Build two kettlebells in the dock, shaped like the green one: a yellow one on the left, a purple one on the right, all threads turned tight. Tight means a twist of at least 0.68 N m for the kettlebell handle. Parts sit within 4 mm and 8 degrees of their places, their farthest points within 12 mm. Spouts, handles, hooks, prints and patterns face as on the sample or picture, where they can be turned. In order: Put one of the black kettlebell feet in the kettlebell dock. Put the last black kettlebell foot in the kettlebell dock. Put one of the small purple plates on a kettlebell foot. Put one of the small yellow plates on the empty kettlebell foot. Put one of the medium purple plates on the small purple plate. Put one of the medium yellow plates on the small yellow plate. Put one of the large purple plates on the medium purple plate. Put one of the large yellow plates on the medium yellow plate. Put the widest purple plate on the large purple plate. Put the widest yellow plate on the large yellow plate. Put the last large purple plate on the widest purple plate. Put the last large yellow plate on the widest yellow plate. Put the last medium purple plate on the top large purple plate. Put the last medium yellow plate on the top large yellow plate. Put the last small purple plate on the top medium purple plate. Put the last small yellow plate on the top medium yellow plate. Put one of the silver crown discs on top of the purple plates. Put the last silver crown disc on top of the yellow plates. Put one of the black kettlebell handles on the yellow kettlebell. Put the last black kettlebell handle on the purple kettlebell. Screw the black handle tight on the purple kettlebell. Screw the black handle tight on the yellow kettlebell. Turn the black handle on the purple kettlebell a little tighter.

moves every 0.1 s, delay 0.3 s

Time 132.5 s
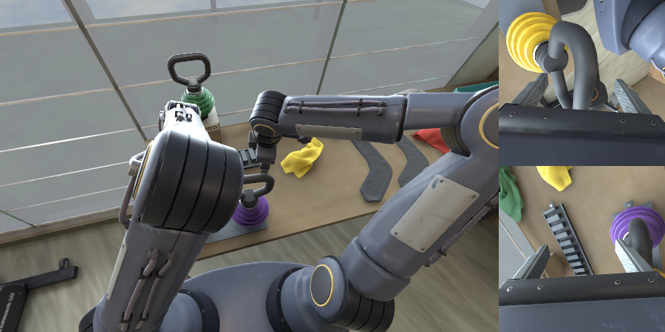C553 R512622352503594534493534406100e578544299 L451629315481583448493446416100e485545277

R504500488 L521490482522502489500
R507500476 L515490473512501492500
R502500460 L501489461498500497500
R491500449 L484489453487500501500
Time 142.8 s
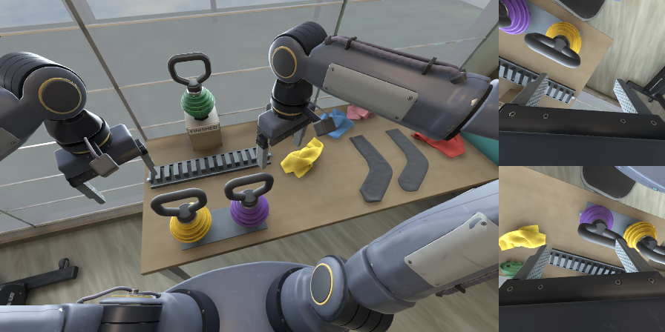C553 R518596331500600500421500439100e577536278 L436596310500600500421500439100e397544242

done
